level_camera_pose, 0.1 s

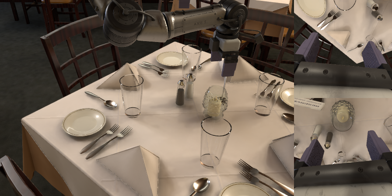R 247 451 829, 0 100 0, 15 0 -99, 94. L 137 320 1098, 0 100 0, -3 0 -100, 94. Camera 1429, 0 58 82, 100 0 0
R562613457500600500515500401094 L534580525500600500497500400094

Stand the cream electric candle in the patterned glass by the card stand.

done
